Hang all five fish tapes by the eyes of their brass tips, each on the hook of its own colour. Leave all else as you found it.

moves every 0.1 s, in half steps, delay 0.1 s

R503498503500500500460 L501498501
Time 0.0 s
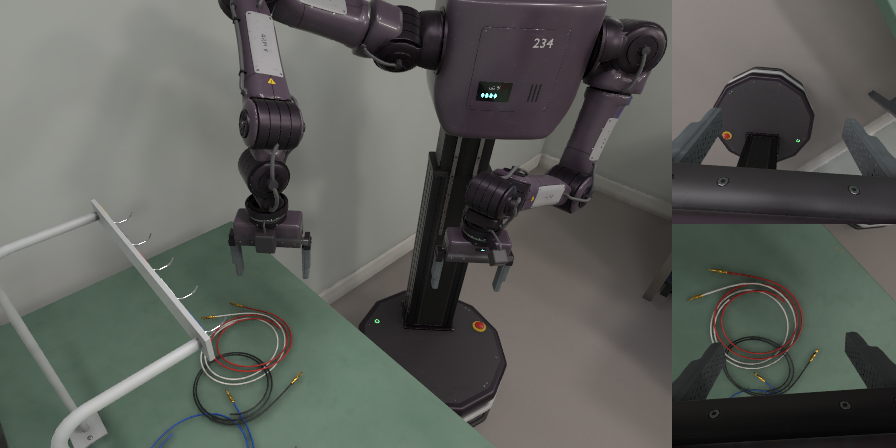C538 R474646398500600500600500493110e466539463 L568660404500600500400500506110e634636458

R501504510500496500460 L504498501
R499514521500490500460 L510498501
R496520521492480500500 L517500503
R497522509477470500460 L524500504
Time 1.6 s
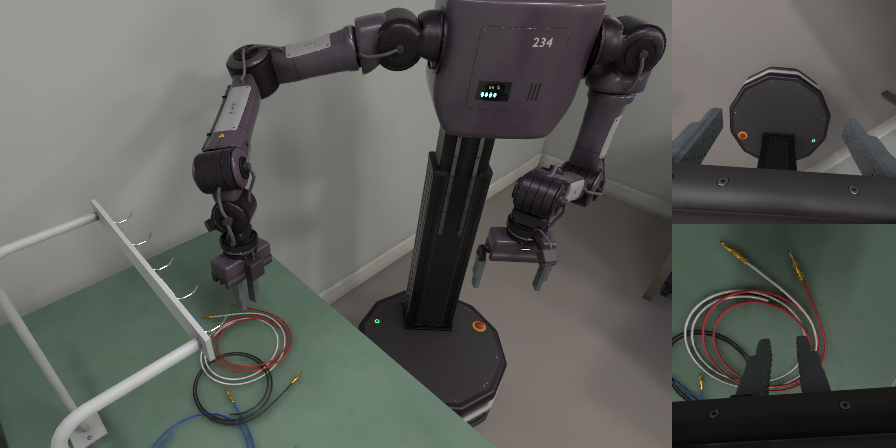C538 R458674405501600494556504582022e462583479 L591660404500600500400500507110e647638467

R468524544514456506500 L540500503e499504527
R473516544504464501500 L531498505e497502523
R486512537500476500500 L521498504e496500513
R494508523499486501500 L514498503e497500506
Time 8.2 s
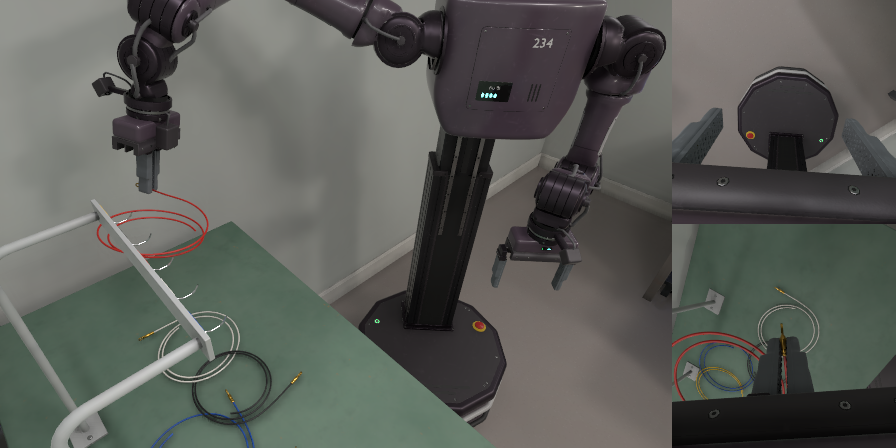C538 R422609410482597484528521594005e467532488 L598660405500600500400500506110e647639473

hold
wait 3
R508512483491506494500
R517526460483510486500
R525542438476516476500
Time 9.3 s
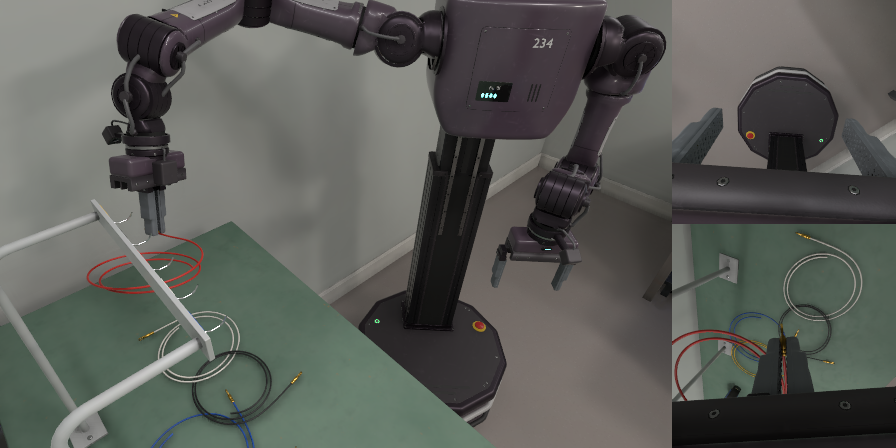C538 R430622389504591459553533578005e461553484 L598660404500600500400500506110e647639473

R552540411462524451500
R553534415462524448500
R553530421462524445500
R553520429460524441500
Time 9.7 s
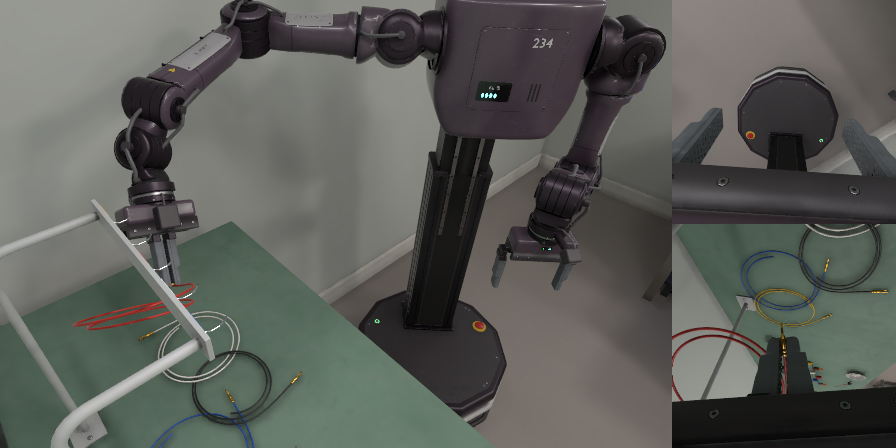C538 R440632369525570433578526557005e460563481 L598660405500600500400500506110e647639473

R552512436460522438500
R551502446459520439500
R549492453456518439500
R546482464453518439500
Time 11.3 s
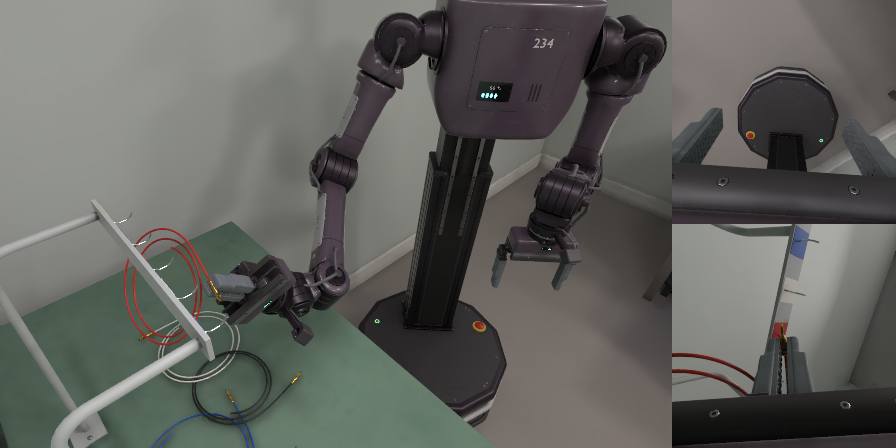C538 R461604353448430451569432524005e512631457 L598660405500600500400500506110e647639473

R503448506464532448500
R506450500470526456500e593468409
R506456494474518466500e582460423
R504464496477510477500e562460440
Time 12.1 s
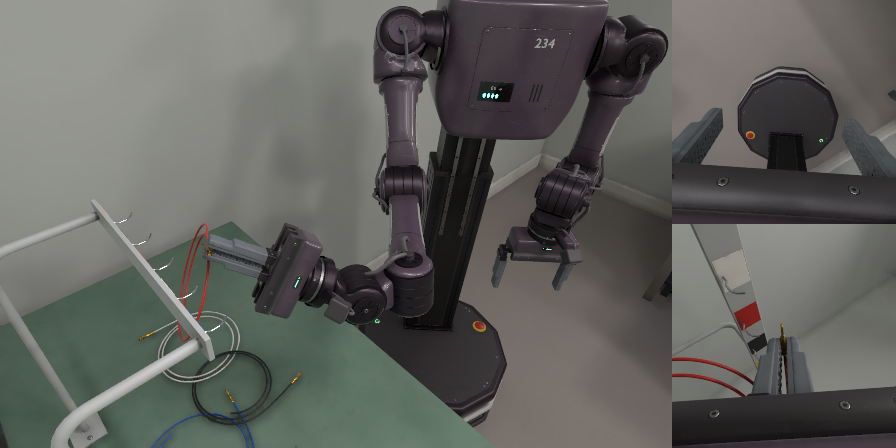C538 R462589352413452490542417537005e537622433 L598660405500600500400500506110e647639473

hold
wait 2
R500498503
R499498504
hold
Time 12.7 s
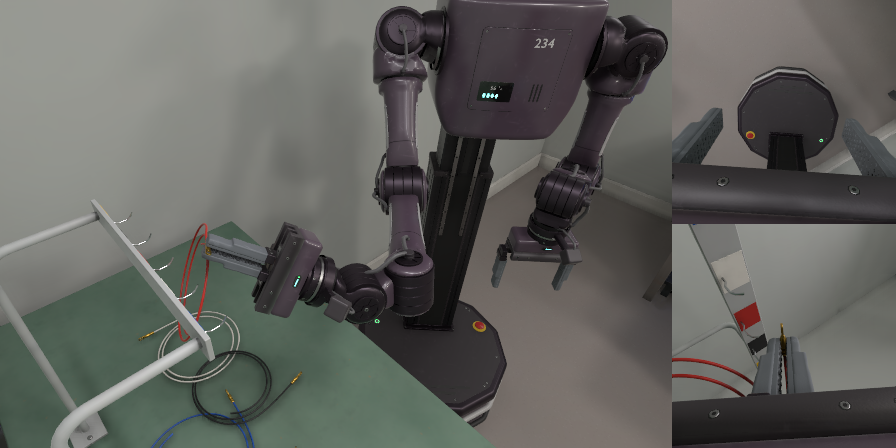C538 R462589352413452490542417537005e537622433 L598660405500600500400500506110e647639473

hold
hold
R485490513494510497500
R468488521490520493500e520458455
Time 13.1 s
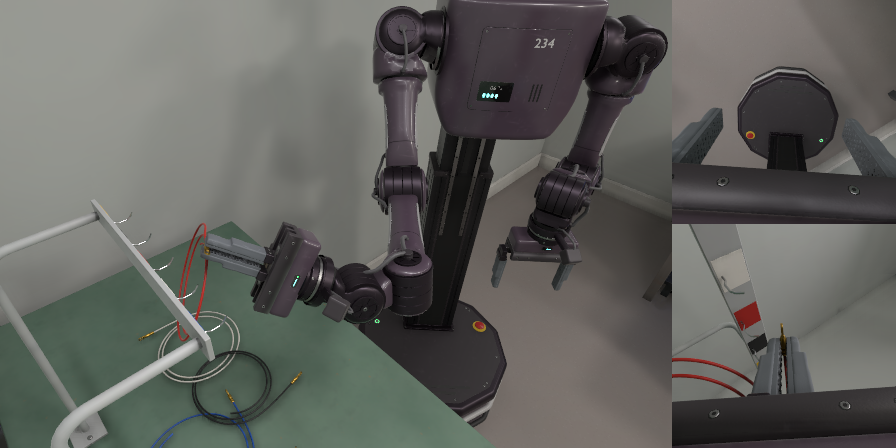C538 R460588353412452494542417537005e537620431 L598660405500600500400500506110e647639473

R465496516490520490500
R472508509491514492500
R480510503e506468472
R490512499e507482484
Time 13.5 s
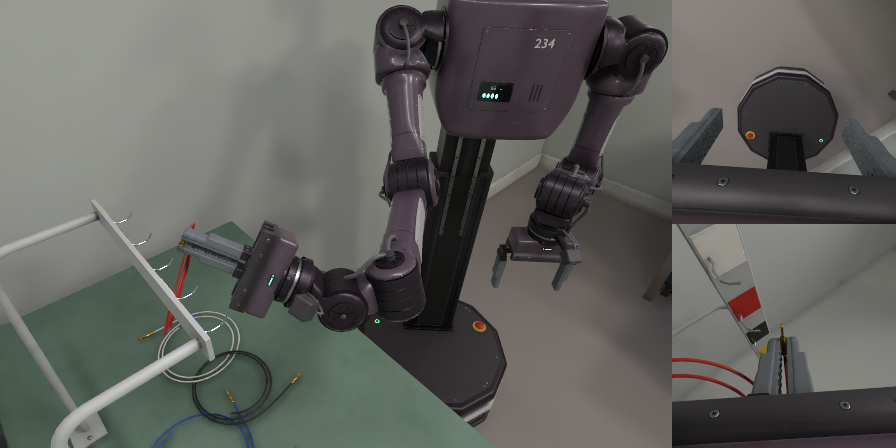C538 R453590354410457506542417537005e539612423 L598660404500600500400500506110e647639473

hold
R500500503
hold
hold
hold
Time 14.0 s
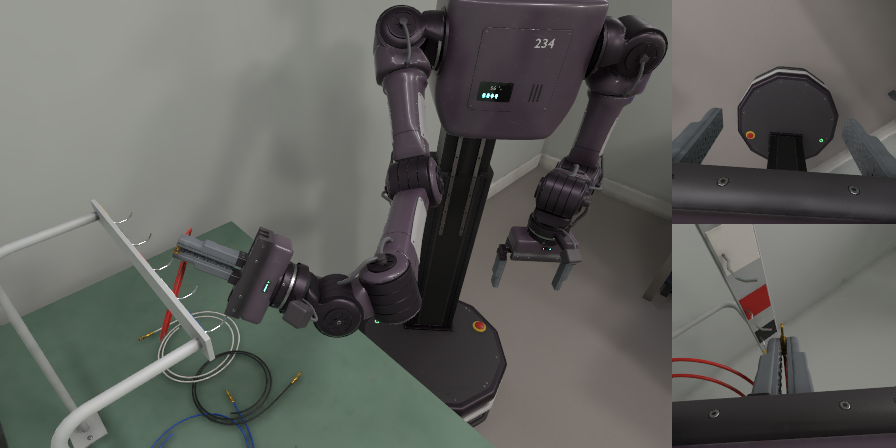C538 R453591354410457506542417537005e540611423 L598660405500600500400500506110e647639473

R499500501
R497504500
R496506499
R496506499
R496506499499500501500
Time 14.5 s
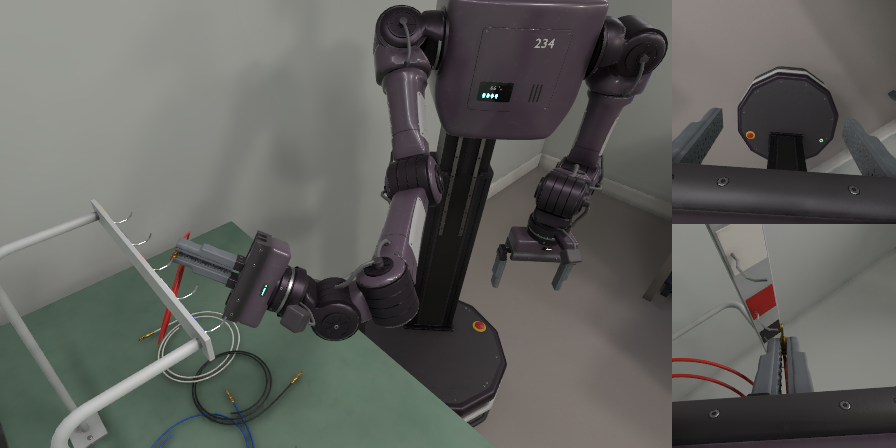C538 R452593353410457506542417537005e539610421 L598660405500600500400500506110e647639473

R496506499496500504500
R497506500494500506500
R497502500496500504500
hold
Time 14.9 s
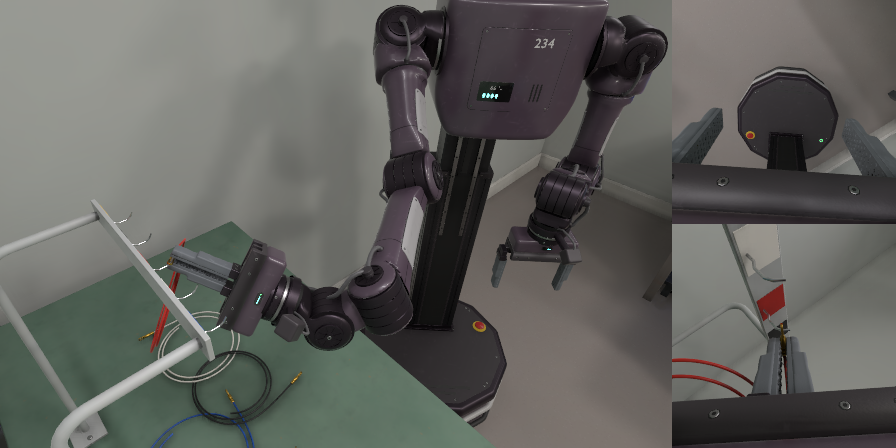C538 R450594352411455507544420539005e537606419 L598660405500600500400500506110e647639473

R501496504499500501500
hold
hold
hold
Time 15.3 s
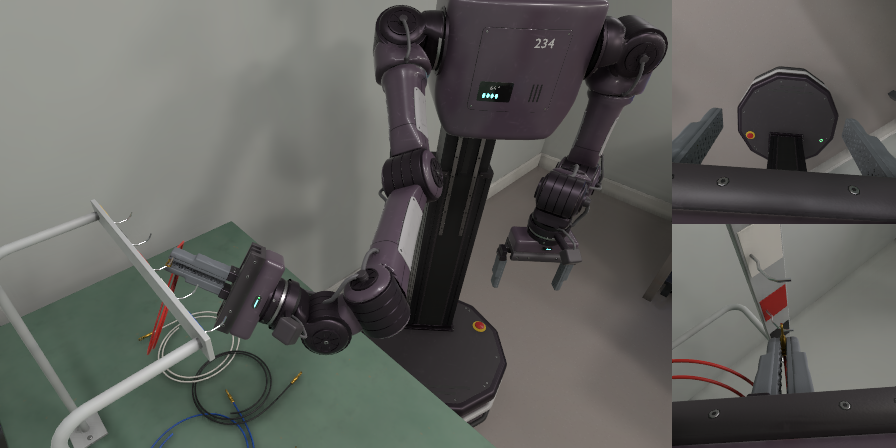C538 R450594352412454508545420540005e537606418 L598660405500600500400500506110e647639473

hold
hold
hold
R503496506
hold
hold
hold
R501496504500500500517
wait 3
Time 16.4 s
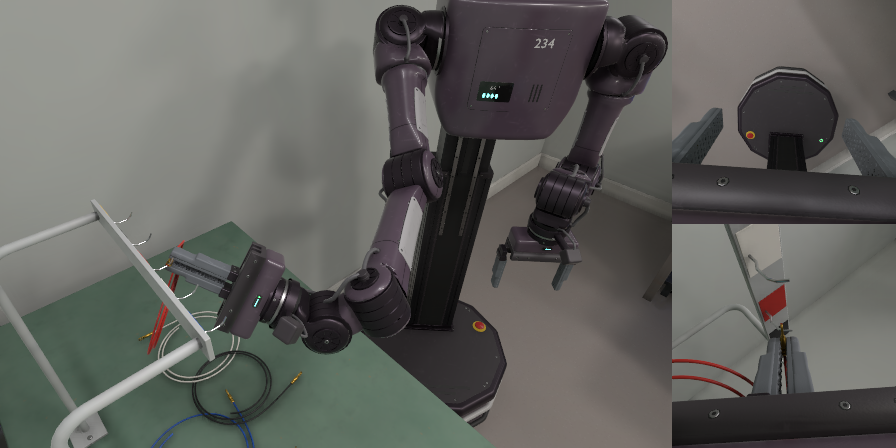C538 R450594352412454508545420540006e537606418 L598660405500600500400500506110e647639473

hold
hold
R511502503
R528510503
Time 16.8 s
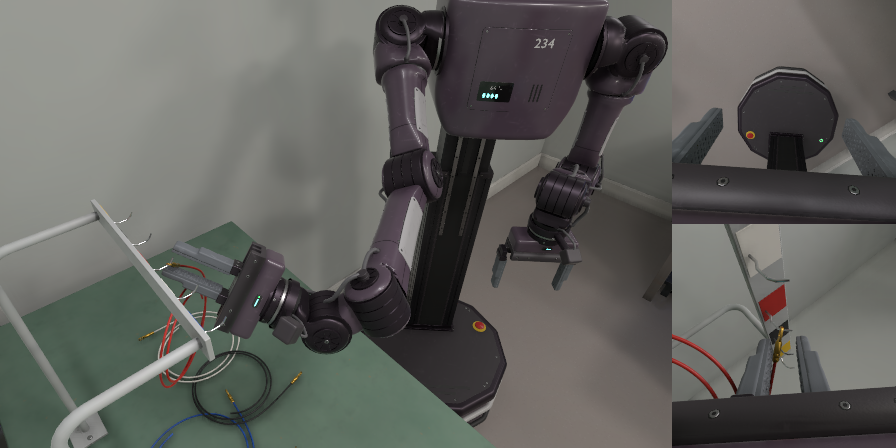C538 R451595352412454508545420540022e538606418 L598660405500600500400500506110e647639473

R537518497501502499500
R535526493504504496500
R524532481513508482500
R508542472528514463500
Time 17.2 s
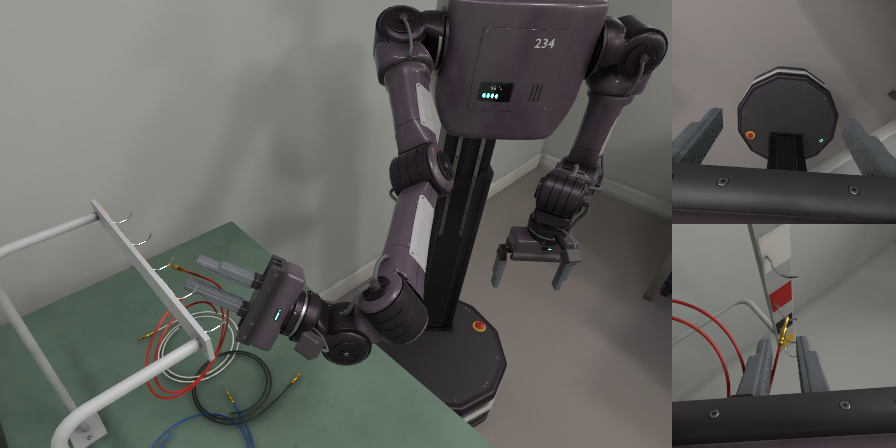C538 R457601349409459508541415534022e541600415 L598660405500600500400500506110e647639473

R500544466538516450500
R501548467542514443500
R506548472545510440500
R510548476545504440500
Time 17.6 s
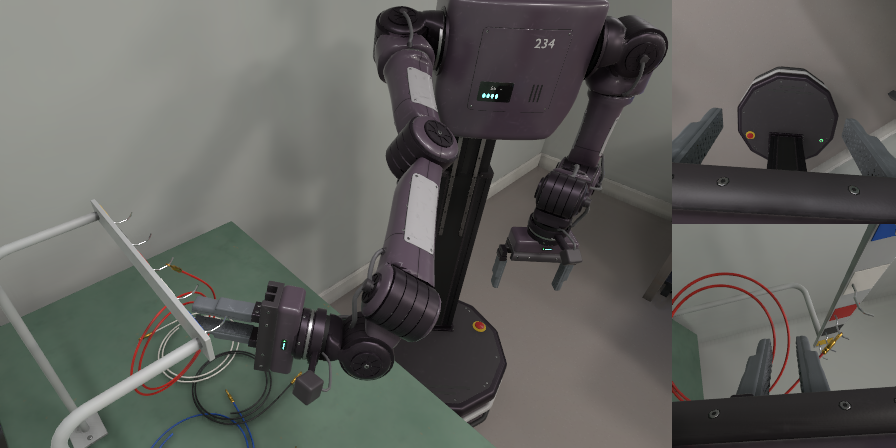C538 R458612341401496512504400502022e536584408 L598660404500600500400500506110e647639473

R513546482545498440500
R517546489545492438500
R523546494544486439500
R527544498542480440500e483470497
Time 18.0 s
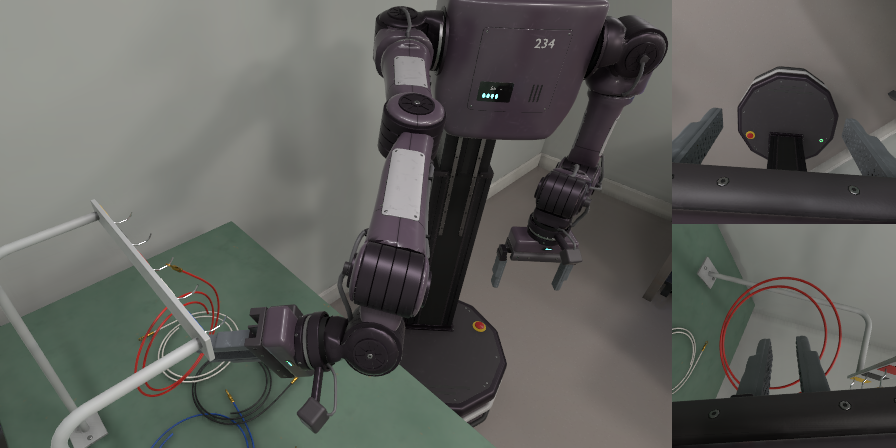C538 R461623337408537512461414468022e530574406 L598660405500600500400500506110e647639473

R530544504542474440500
R534542508538470442500
R535540513535466442500e489478500
R537538517531462443500e511480500
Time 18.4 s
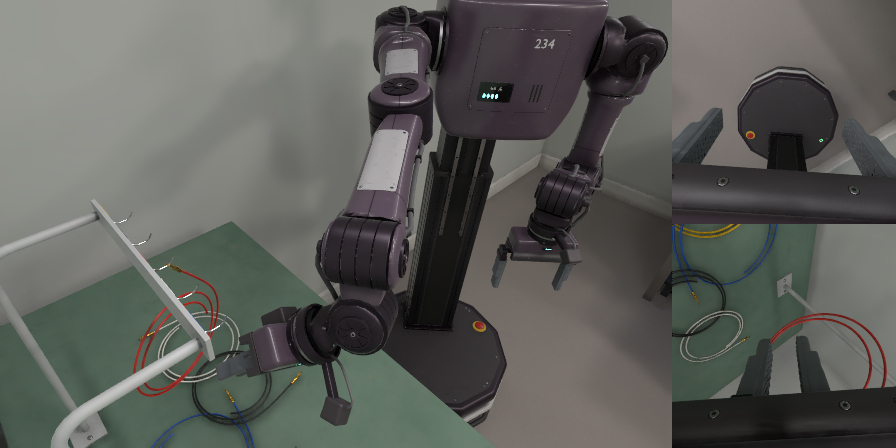C538 R468633337430570510441451435022e527569406 L598660405500600500400500506110e647639473

R543538522527458445500e530482498
R545536525524454445500e525478500
R544538529520450446500e508486500
R543538534514444449500e500490500 Le501498496
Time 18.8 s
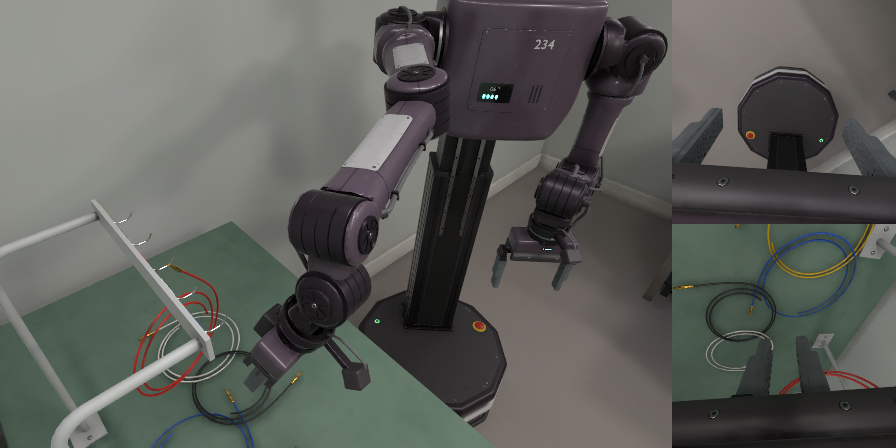C538 R477642341462592506456487411022e533565405 L598660405500600500400500506110e647640473

R540538537510442453500e500488500
R538538541507440456500e489490500 Le499496499
R536542544505436463500e489494500
R531544548501432473500e506500500
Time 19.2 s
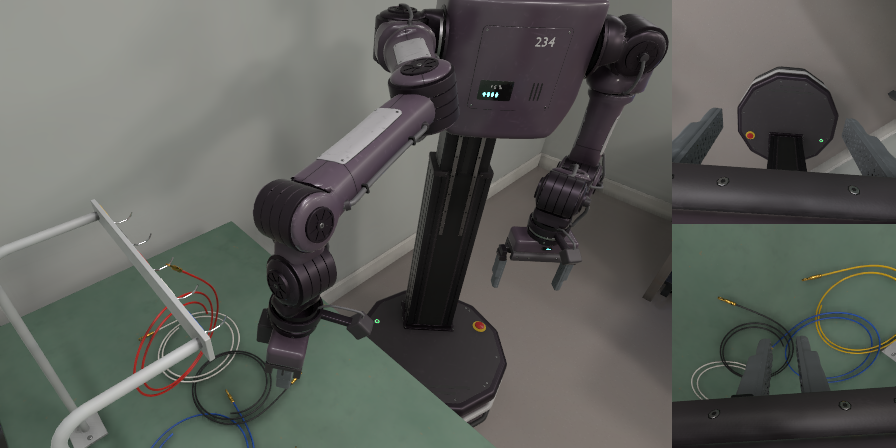C538 R485651349492600501499501400022e534562405 L598660405500600500400500507110e648639473

R524546552500430483500e517506500 Le497500497
R513552558501428493500e521514501
R503554557501430499500e520526500
R492552548500434500500e511536503
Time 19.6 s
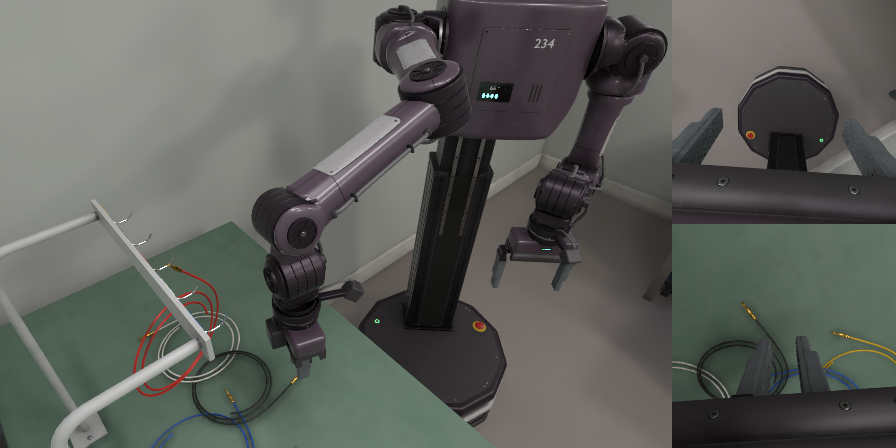C538 R488662360500600500550500414022e540565406 L598660405500600500400500506110e647639473

R486554543500440500500e500542503
R483548534500450500500
R483538523500466503500
R490532513501484501500
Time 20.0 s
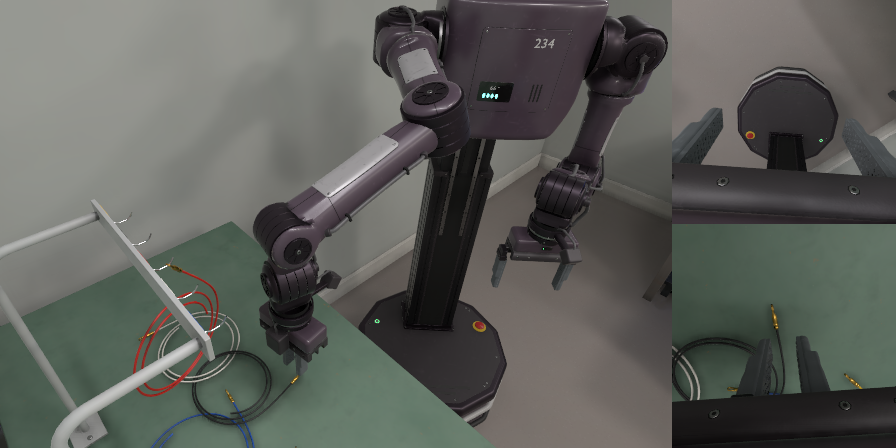C538 R484674367500600500578500438022e540573406 L598660405500600500400500506110e647639473

R496520507500494500500
hold
hold
hold
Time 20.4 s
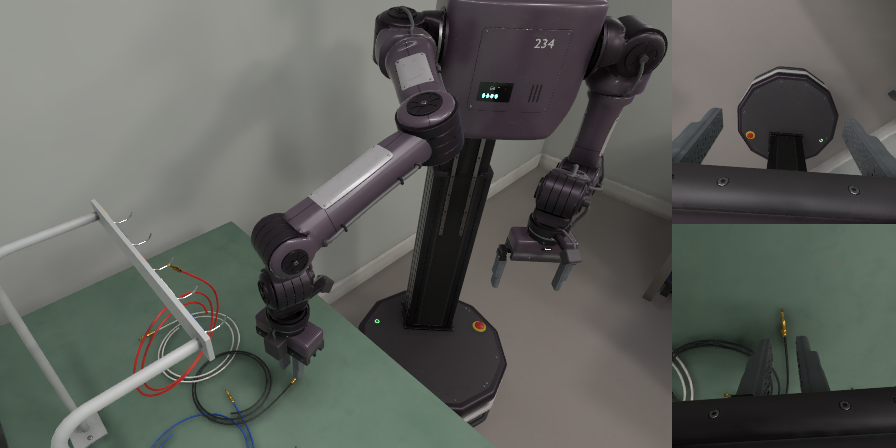C538 R484677368500600500580500440022e538575406 L598660405500600500400500506110e647639473

hold
hold
hold
R503498500
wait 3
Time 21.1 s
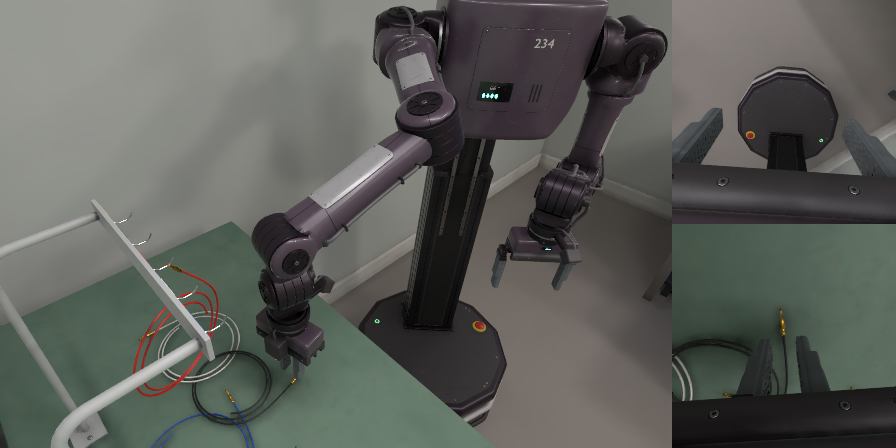C538 R484676367500600500580500440022e538575406 L598660405500600500400500506110e647639473

R501520504500500500493
R500542506
R501540504500498500500
R501526501
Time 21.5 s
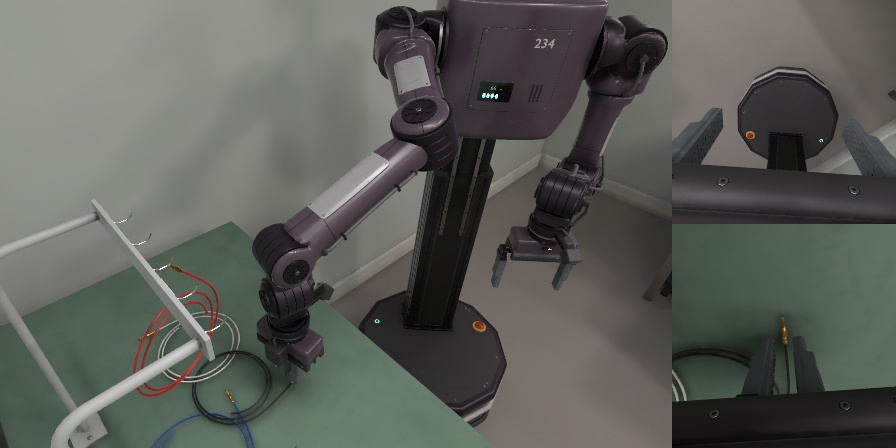C538 R484683368500600500580500441015e536579407 L598660405500600500400500506110e647639473

R501518501
R503514503
R503508503
hold
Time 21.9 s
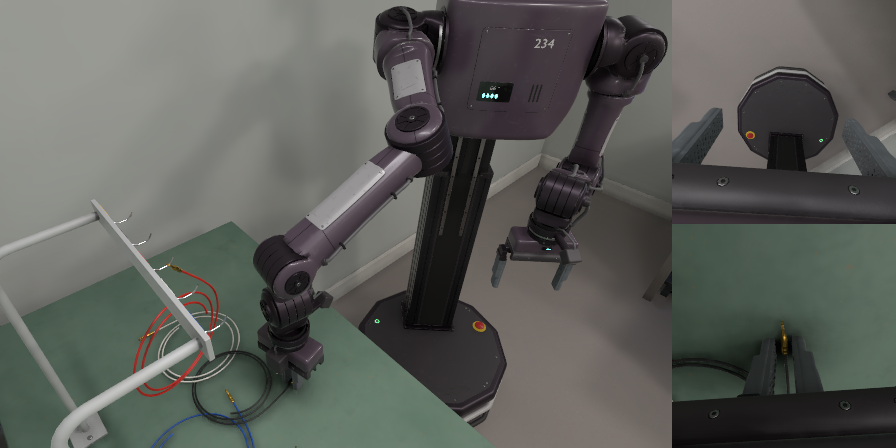C538 R484687368500600500580500441015e535581408 L598660405500600500400500506110e647639473

hold
R501500501500500500485
hold
hold
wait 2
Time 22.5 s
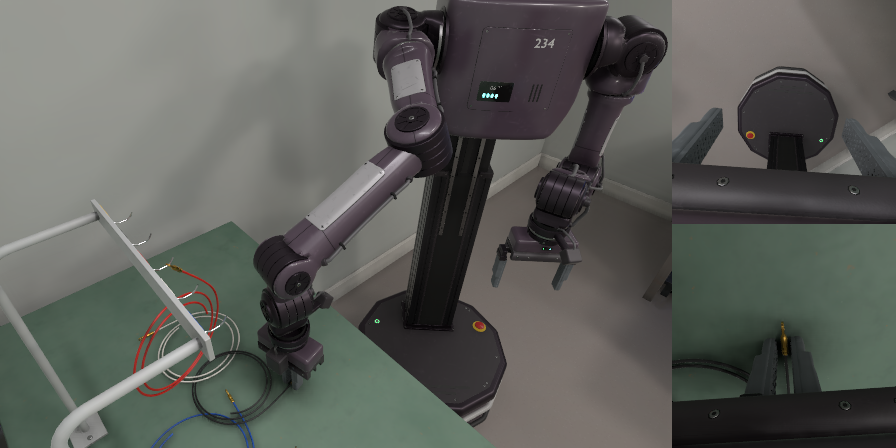C538 R484687368500600500580500441005e535581408 L598660405500600500400500506110e647639473

hold
R501486504
R499464510
R490438524
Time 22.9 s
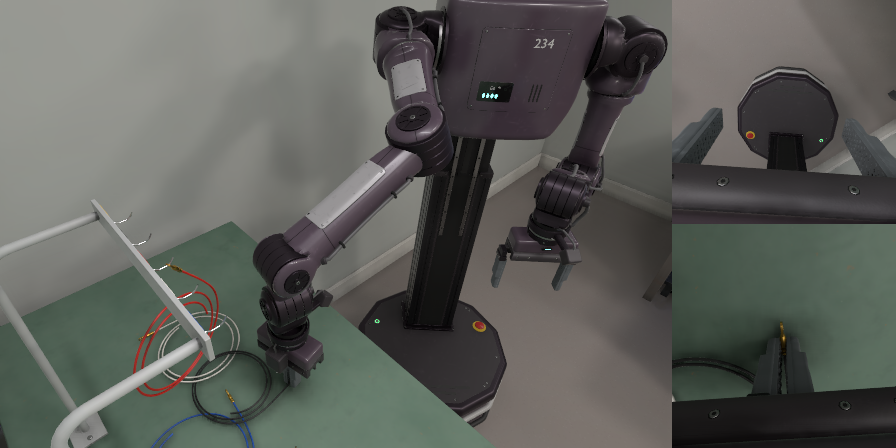C538 R483684369500600500581500441005e537580407 L598660404500600500400500506110e647639473

R480418548e521456493
R469412571500502500500e521454496
R462418586500504500500e501448493
R455428596500506500500e483426494 Le496500496
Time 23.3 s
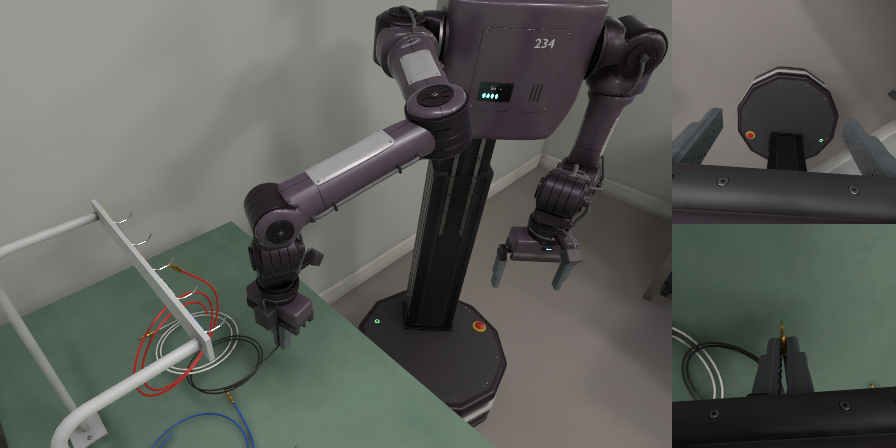C538 R477666382500600499580500440005e541569406 L598660405500600500400500506110e647639473

R451440604501508499500e463422497
R450454611503510500500e458452500
R447468613503514500500e458482500
R465466584487514507500
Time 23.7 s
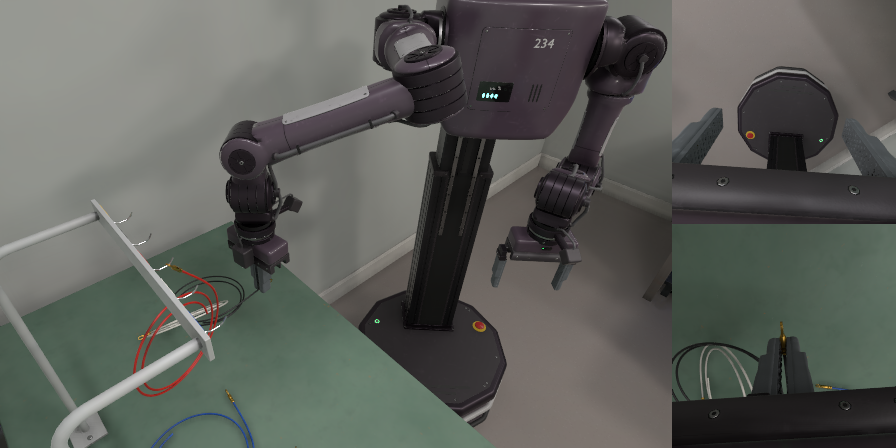C538 R465655406500600500575500433005e533558406 L598660405500600500400500506110e647639473

R499450533461514520500
R523434494441512531500
R531430483435510537500
R528434480434506539500e561474512
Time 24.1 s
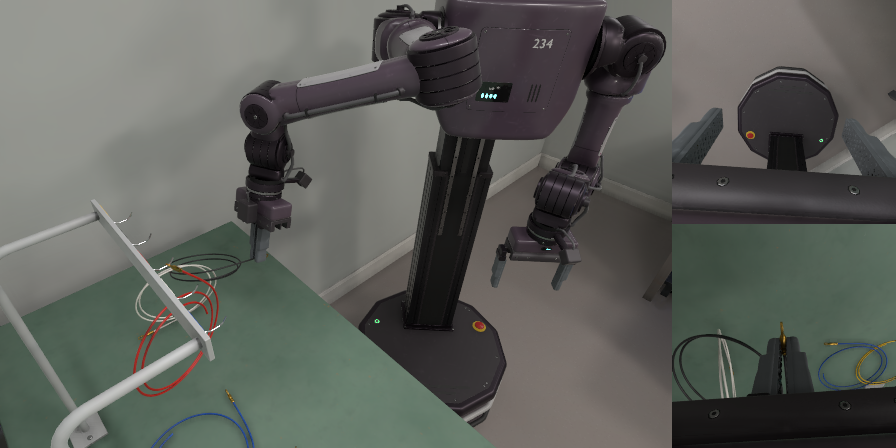C538 R468643408478590463570488429005e545551407 L599660405500600500400500506110e647639473

R524438476434506539500e545480511
R518446479438506534500e528466514
R515456482449504529500e485424518
R514462483458502526500e410380529
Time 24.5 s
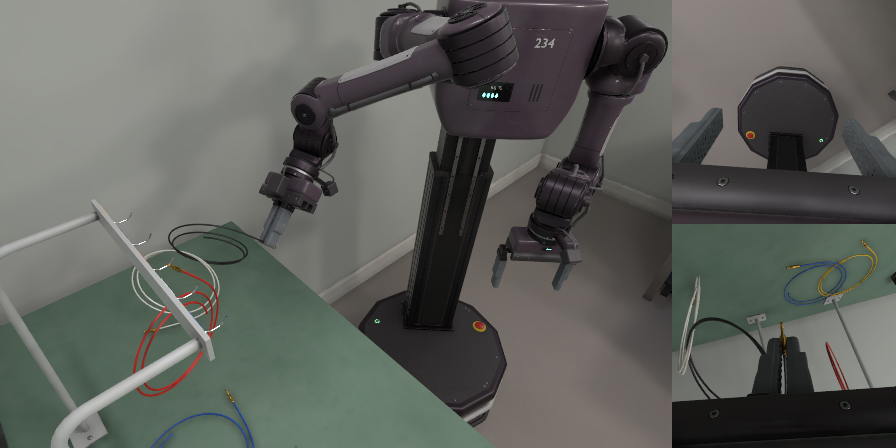C538 R472632403456557430572476435005e549541410 L598660404500600500400500507110e647639473

R514470483466496528500e366396530
R511494489485480541500e405482505
R500518500506466554500e473562473
R490534510524462558500e520596463
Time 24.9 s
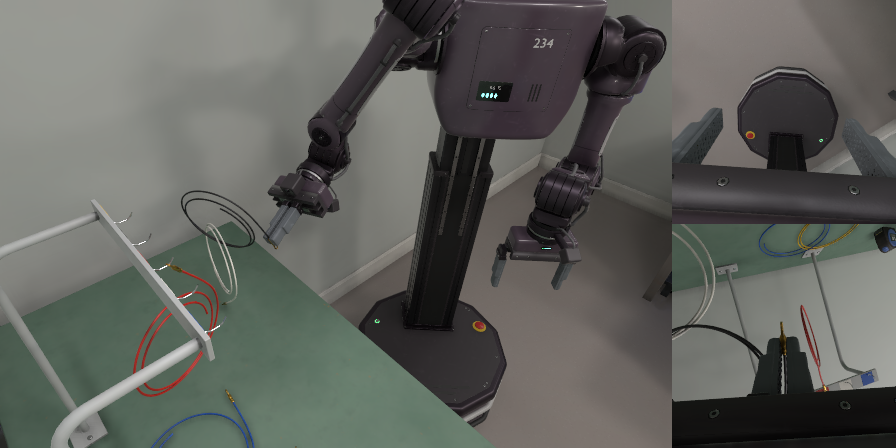C538 R473630401454535418586492449005e532536411 L598660405500600500400500506110e647639473

R482538516533462558500e530600470
R469534520534464559500e523596480
R458526520534466559500
R451518519533466561500
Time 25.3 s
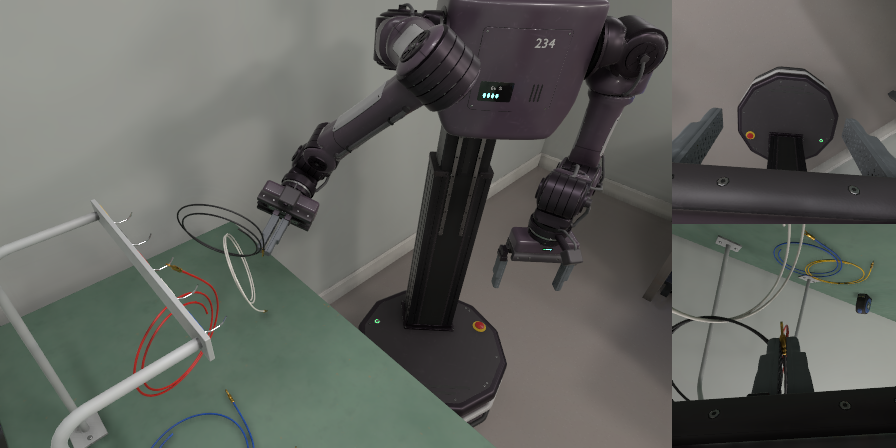C538 R467638404463538415589542480005e538558406 L598660404500600500400500506110e647639473

R448510513531466562500
R445500510531468562500e486548497
R443490506531470562500e477536503
R443480503529470562500e477534503
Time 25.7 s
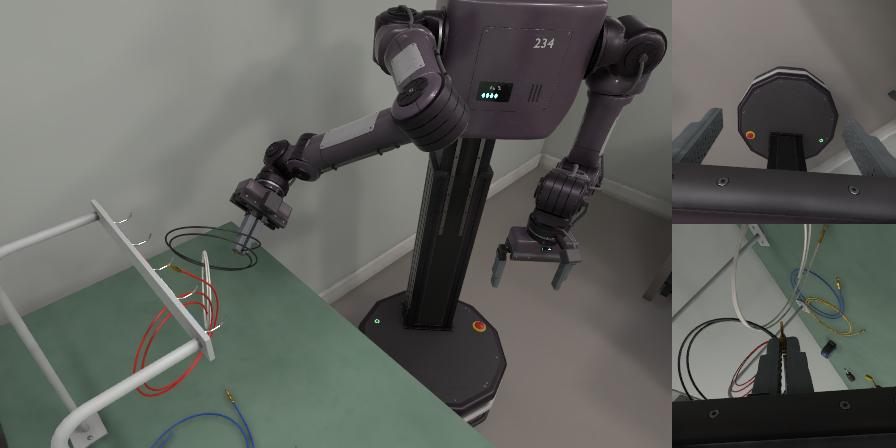C538 R455639406466543416560578516005e536571406 L598660405500600500400500506110e647639473

R445470499529470562500e479536504
R448460493530472563500e482534504
R453452490530472563500e484536507
R460444486530472563500e490542510
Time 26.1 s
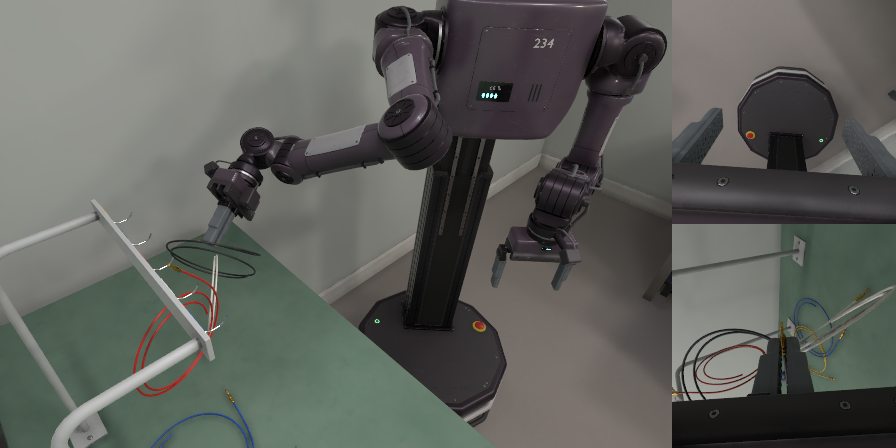C538 R443631404464546419512588545005e532580407 L598660405500600500400500506110e647639473

R467440485530472563500e499548513
R476434479531474562500e513570521
R483430477531476562500e523592537
R494428475534474562500
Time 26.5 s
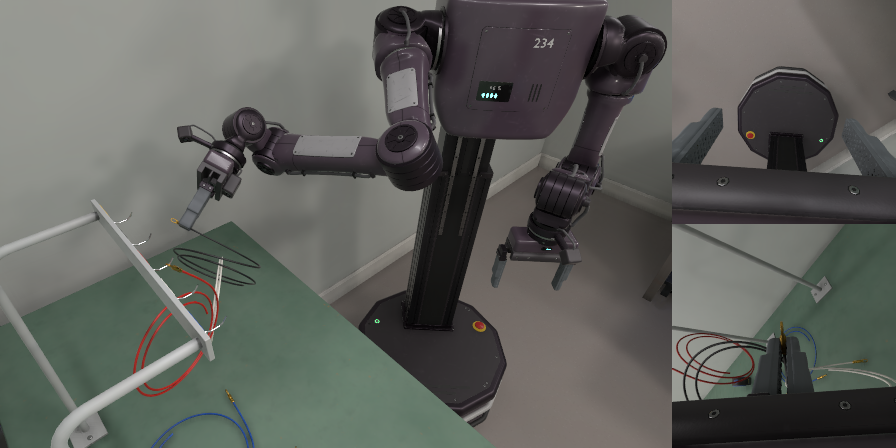C538 R436618399457548424462567564005e535595412 L598660405500600500400500506110e647639473

R503428472536476561500
R514432469534478556500
R521438467533480552500
R527438464536480552500
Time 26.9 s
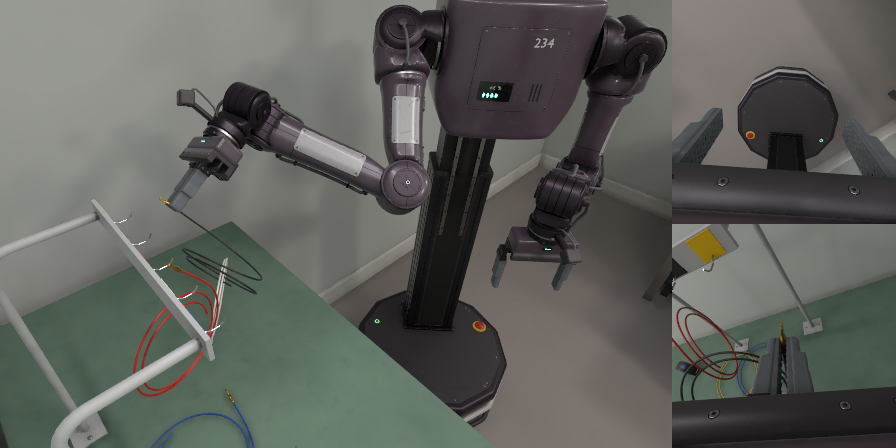C538 R438603392448549430431524568005e532623435 L598660405500600500400500506110e647639473

R538442459541480552500
R545446455544480552500
R552456453547480552500
R556466452548480551500
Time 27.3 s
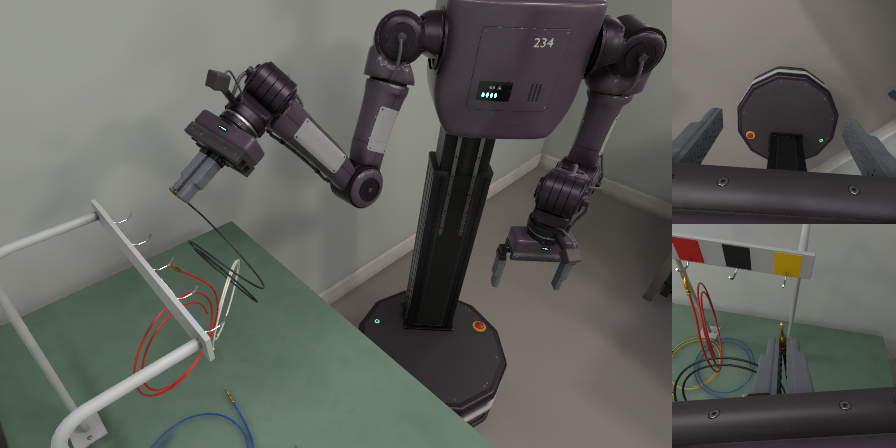C538 R447593382439550439422472556005e509630458 L598660405500600500400500506110e647639473

R559474452551482548500
R559484452555482546500
R558494453557482545500
R558506456557484539500
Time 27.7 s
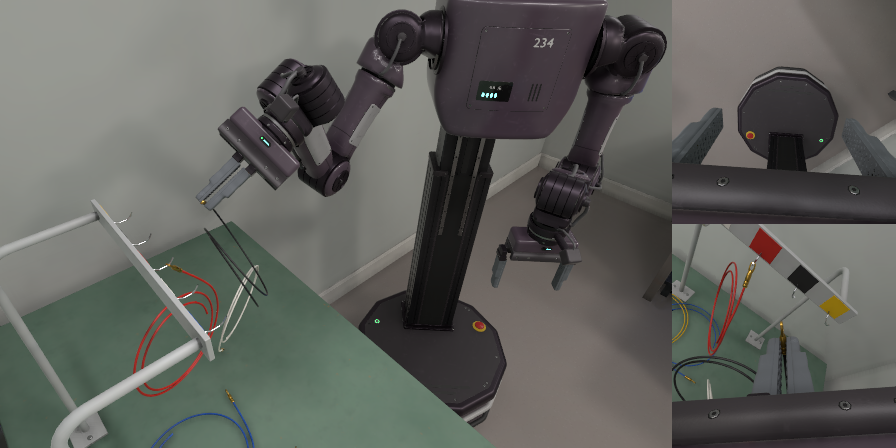C538 R460590371428549451435428523005e497622454 L598660404500600500400500506110e647639473

R555516462555486535500
R548520469552486529500
R538522476545488522500
R530520484534492517500e498488482
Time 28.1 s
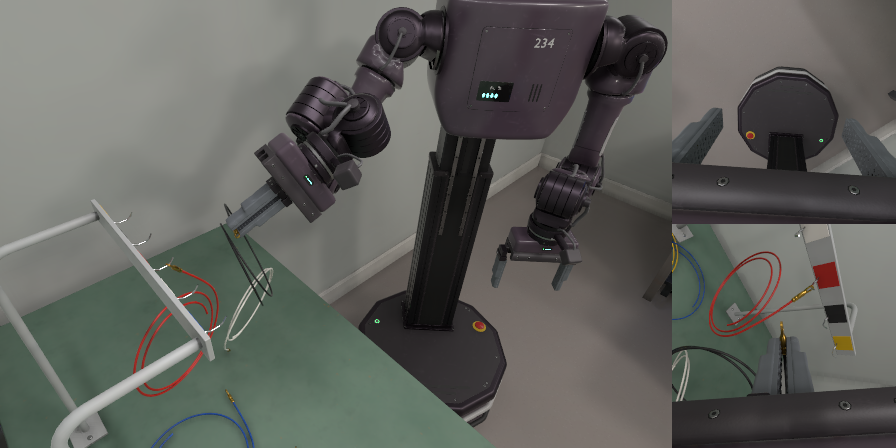C538 R470595363421550463452413485005e498618445 L598660404500600500400500506110e647639473

R520516491524494513500e483486497
R510508499514496506500e484490501
hold
R504498501
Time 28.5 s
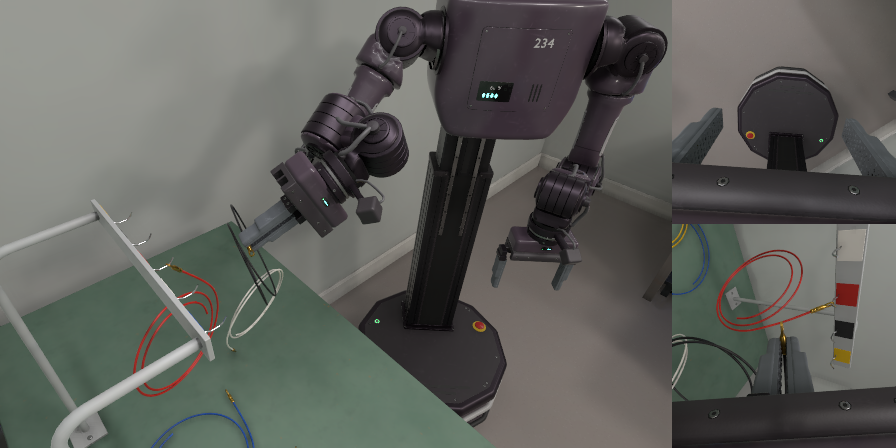C538 R472597362420549467458413473005e495617445 L598660405500600500400500506110e647639473

R504498501
hold
hold
hold
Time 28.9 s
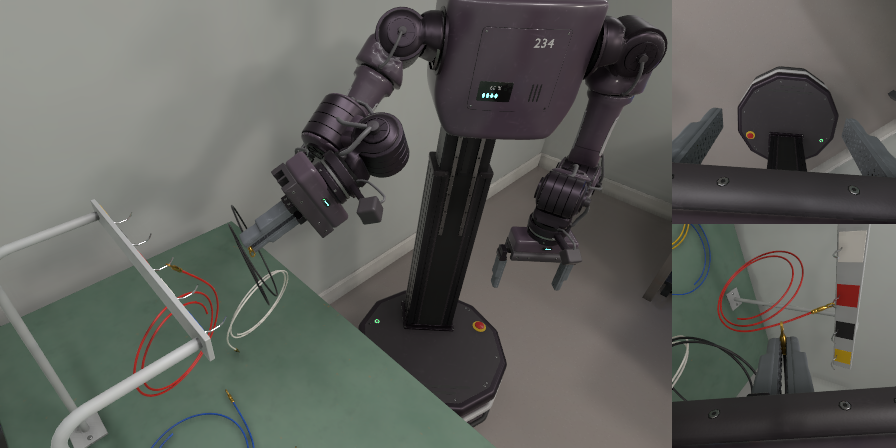C538 R472597361420550467458413473005e496617445 L598660405500600500400500506110e647639473

hold
hold
hold
hold
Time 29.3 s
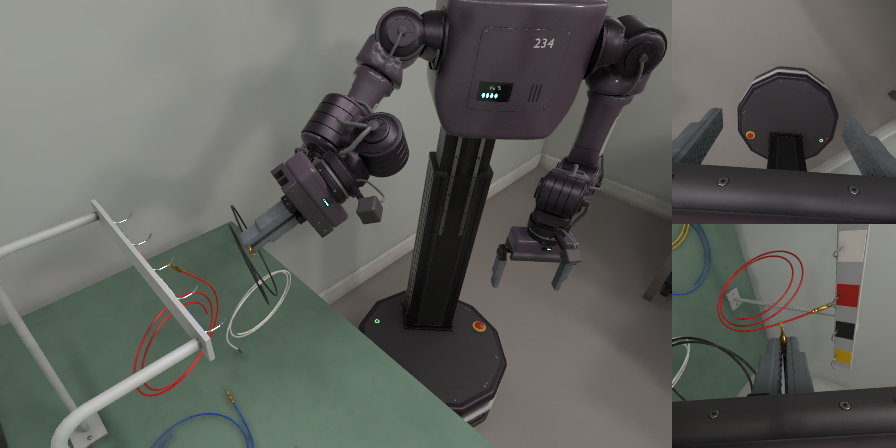C538 R472597361420550467458413473005e496617445 L598660405500600500400500506110e647639473

hold
hold
R480508506
R456520513
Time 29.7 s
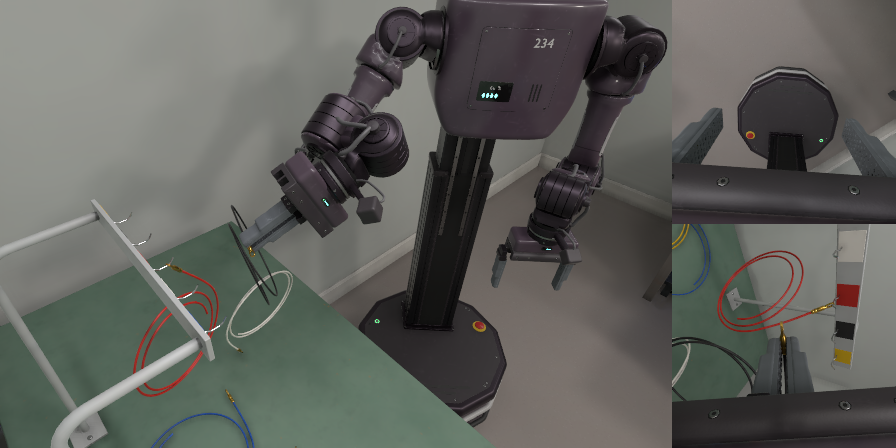C538 R470598362420549467458413473005e494616446 L598660404500600500400500506110e647639473

R431528533
R413528551497502500500
R407512566487514496500
R407490571479528490500
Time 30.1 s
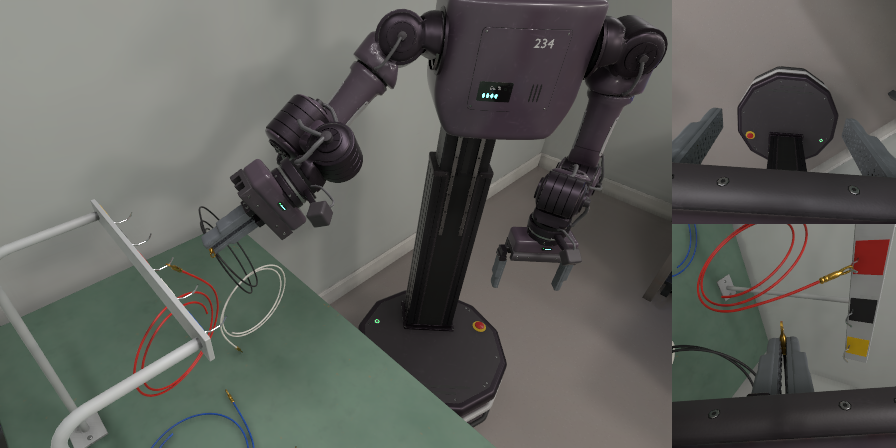C538 R452604371419549468456413479005e485616460 L598660405500600500400500507110e647639473

R407484560477536477500
R403486544477540466500
R403496533480544458500
R405506530481544453500
